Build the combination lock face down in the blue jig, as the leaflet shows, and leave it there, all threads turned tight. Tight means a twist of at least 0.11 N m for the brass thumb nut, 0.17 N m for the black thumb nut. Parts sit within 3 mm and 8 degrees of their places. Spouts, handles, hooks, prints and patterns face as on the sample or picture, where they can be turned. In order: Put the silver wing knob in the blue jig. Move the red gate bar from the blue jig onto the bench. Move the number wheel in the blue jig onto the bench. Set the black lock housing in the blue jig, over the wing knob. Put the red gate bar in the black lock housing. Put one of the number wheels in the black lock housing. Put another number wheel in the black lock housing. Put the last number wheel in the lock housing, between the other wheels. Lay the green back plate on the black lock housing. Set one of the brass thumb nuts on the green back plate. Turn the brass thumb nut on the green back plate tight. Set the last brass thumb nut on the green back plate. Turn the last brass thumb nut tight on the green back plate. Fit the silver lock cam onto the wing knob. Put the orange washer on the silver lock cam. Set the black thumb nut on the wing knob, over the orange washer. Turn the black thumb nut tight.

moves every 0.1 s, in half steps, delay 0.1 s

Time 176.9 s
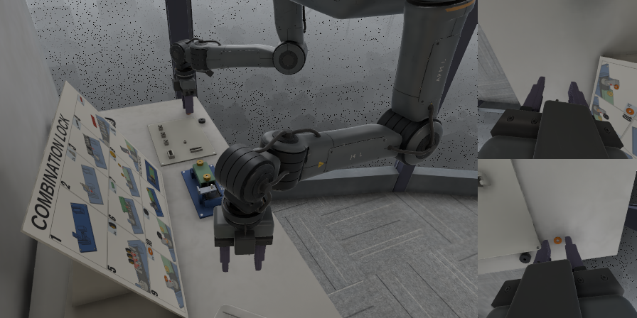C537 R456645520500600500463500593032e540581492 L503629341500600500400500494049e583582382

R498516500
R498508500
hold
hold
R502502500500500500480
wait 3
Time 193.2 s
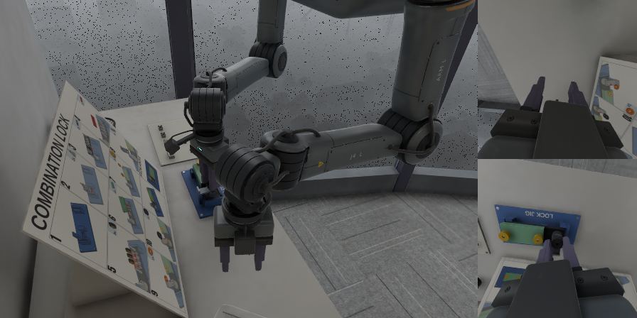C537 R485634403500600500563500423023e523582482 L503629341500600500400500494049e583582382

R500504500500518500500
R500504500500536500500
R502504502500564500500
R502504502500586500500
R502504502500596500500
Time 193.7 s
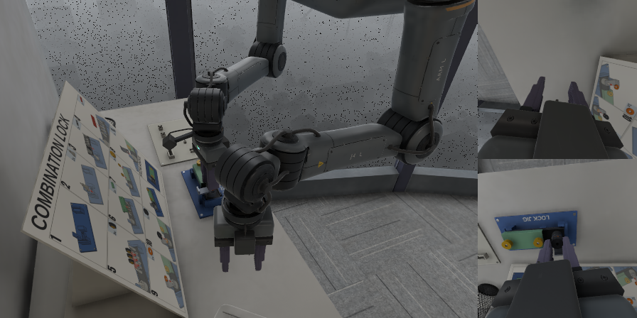C537 R485634403500600500539500408023e522582483 L503629341500600500400500494049e583582382

R502502502500600500500
R502502502500602500500
R500502502500602500500
R502502502500600500500
R502502502500600500500
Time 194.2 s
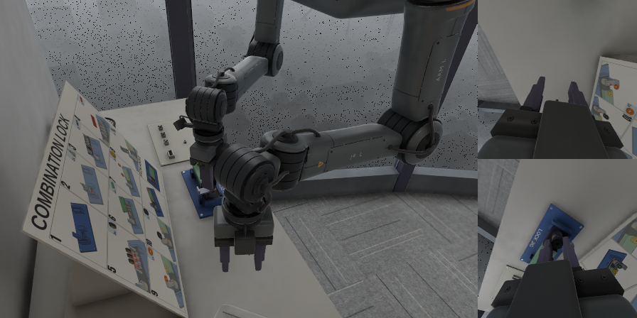C537 R485634404500600500449500414023e521582486 L503629341500600500400500494049e583582382

R502502502500602500500
R502502500500600498500
R502502500500598498500
R502502500500592500510e480498497
R502502500500558500506
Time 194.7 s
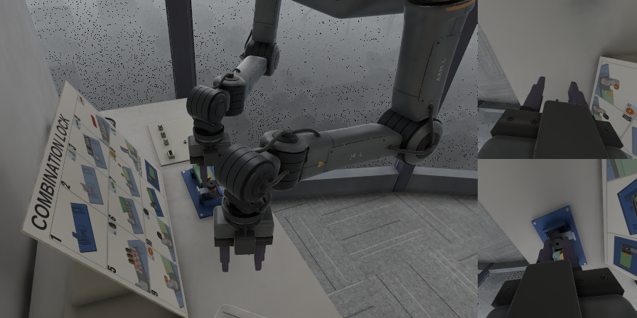C537 R485634404501600500400501491023e518582487 L503628341500600500400500494049e583582382

hold
hold
hold
R500500500500500500500
hold
hold
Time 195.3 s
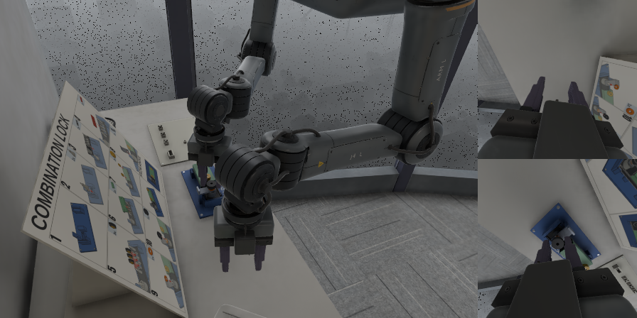C537 R485634404500600500401500517029e516582487 L503628341500600500400500494049e583582382

R500500500500480500500
R500500500500458500500
R500500500500432500500
R500500498500408500500
R500498498500398500500
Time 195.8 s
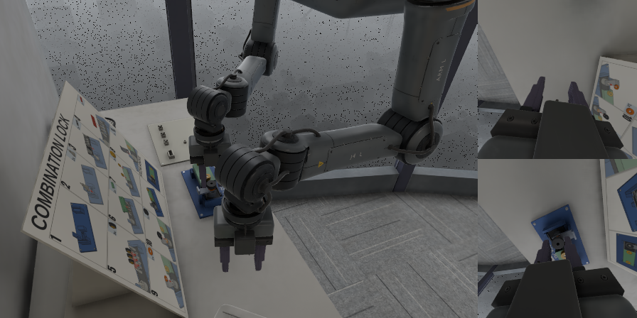C537 R485634404501600500403501478029e518582487 L503629341500600500400500494049e583582382

R500498498500396500500
R500500500498394500500
R500500500498394500500
R500500500500396502500
R498500500500396502500
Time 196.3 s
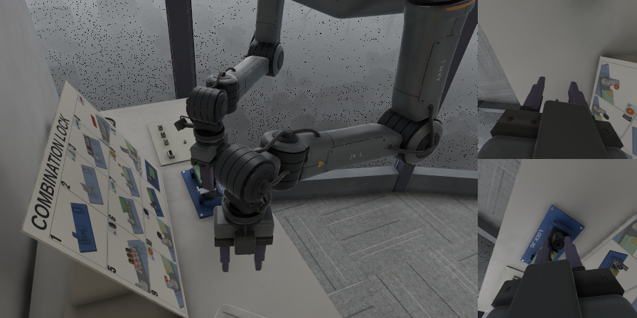C537 R485634404501600500467500406029e521582486 L503629341500600500400500494049e583582382

R498500500500396500500
R500500500500396500500
R500500498500396500500
R500500498500394500500
R500500500500396500500e506498487
